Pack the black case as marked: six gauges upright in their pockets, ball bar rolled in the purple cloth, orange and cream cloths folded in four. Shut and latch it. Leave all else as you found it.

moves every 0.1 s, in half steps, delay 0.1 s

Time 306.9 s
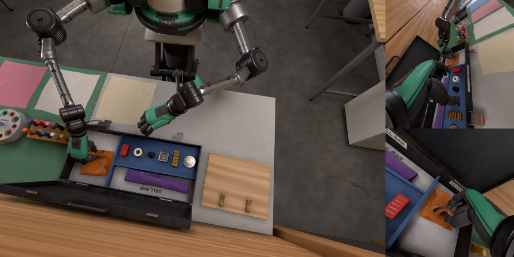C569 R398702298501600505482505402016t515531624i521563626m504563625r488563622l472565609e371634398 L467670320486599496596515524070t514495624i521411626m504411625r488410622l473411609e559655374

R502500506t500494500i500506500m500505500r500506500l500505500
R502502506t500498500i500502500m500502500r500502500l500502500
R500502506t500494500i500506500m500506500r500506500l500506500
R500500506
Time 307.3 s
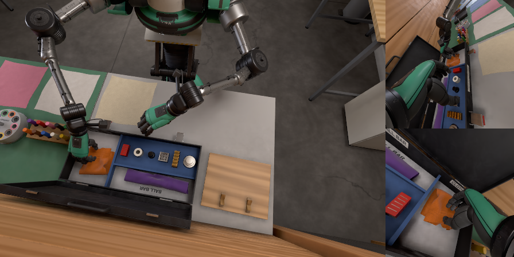C569 R398703300501600505482505402026t515526624i521567626m504567625r488568622l472569609e370634398 L467670320486599496596515524070t514495624i521411626m504411625r488410622l473411609e559655374

R500500504
hold
hold
hold
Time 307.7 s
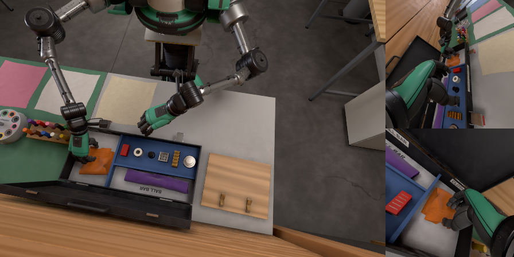C569 R398703300501600505482505402034t515522624i521571626m504571625r487572622l472573609e370634399 L467670320486599496596515524070t514495624i521411626m504411625r488410622l473411609e559655374

R492478496t500498500i500501500m500502500r500501500l500502500
R482458492498500500500
R470446489496500500500t500493500i500507500m500507500r500506500l500507500
R466452493496498500500t500498500i500502500m500502500r500502500l500502500
R456452493496500500500t500494500i500506500m500505500r500506500l500506500
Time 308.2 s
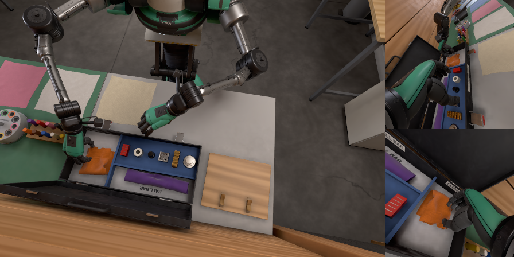C569 R394695299501600503483503402042t515518624i521576626m504576625r487576622l472578610e368632400 L467670320486599496596515524070t514495624i521411626m504411625r488410622l473411609e559655374

R452454493496500500500t500498500i500501500m500501500r500502500l500501500e488482514
R448454493t500493500i500507500m500507500r500507500l500506500
R452456495496500500500t500494500i500506500m500507500r500506500l501505500
R468472497l500505500
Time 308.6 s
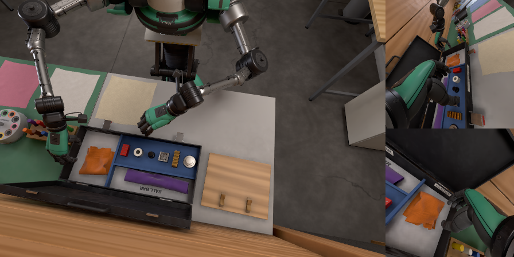C569 R385686297501600501483501401052t515513624i521581626m504581625r487581622l472583610e366629403 L467670320486599496596515524070t514495624i521411626m504411625r488410622l473411609e559655374

Rm500502500
hold
hold
hold
R500498502
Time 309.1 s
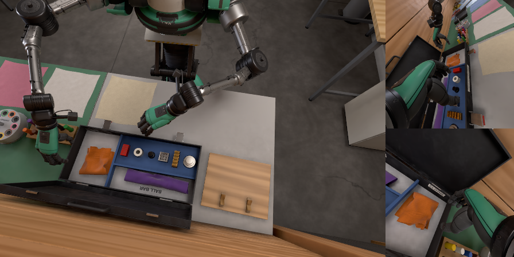C569 R382684297501600500483500402059t515510624i521584626m504584625r487584622l472587610e365629404 L467670320486599496596515524070t514495624i521411626m504411625r488410622l473411609e559655374

R504498504500498500500t500499500i500501500m500501500r500501500l500501500 L504500502500498500500
R522498514496494500500 L520506506498486502500
R543500525492488500500t500499500 L538512511496474504500
R555500533490484500500r500501500 L550514515496468504500
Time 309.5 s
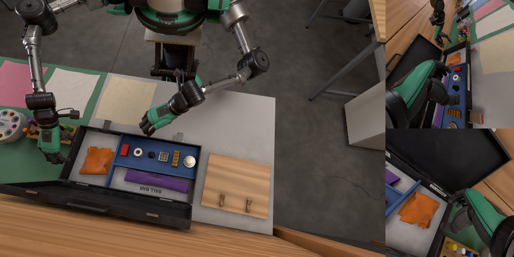C569 R386684299501600497487497401060t515509624i521584626m504585625r487585622l472588610e363629406 L470671321485599494593516532070t514495624i521411626m504411625r488410622l473411609e564656377

R557500535490484500500t500499500i500501500m500501500l501501500 L554514517496466504500
R555500535490484498500 L552516515496464504500
R555502535490484498500t500498500i500502500r500501500 L550516515496466504500
R555502535492484498500e488498520 L548516513496466504500
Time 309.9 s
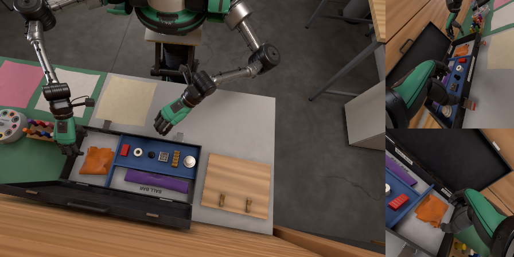C569 R397684306502599490498490401062t514508624i521586626m504586625r487586622l473589609e360630411 L481674323485598487582520553070t514495624i521411626m504411625r488410622l473411609e576658386

R555502535492484498500m500501500r500501500l500501500e490496518 L550516515496466504500
R555500533490484498500 L550516515496466504500
R555502535490484500500t501499500m500501500r500501500 L550516515496466504500
R555502535490482500500 L550516515496466504500
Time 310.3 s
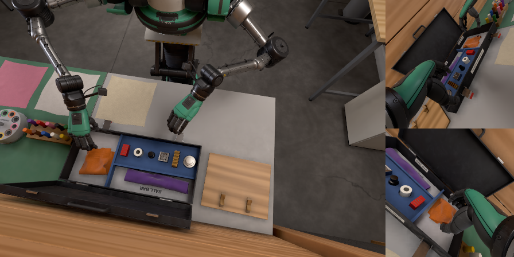C569 R408684312504599484509483402064t515507624i521586626m504587625r487587622l473589609e358630415 L491678326485597480567524571070t514495624i521411626m504411625r488410622l473411609e585657395

R553500533490482498500t500499500i500501500m500501500r500501500l500502499 L550516513496466504500
R553500533490484498500t500499500 L550516515496466504500
R555500533490484498500t500499500i500502500m500501500r500502500 L550516513494464504500e529486537
R555502535492484498500t500499500l499503499 L550516515496464504500
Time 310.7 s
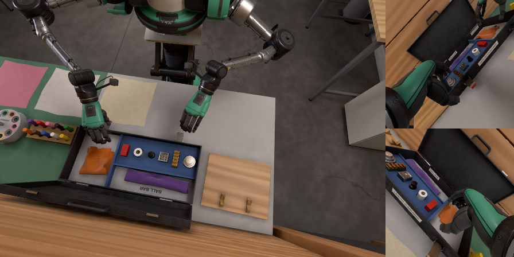C569 R419684319506597477520476405066t515506624i521588626m504587625r487588622l474587610e356632417 L501681328488596474547529584070t514495624i521411626m504411625r488410622l473411609e592656403

R555502535492484498500t500499500m500501500l499504499 L548516515496466504500
R555500533490484500500t500499500e500500500 L548514513496466504500
R555502533490484500500t500499500m500502500 L548516513496466502500
R555502533490484498500t500499500m500501500 L550516513496466502500
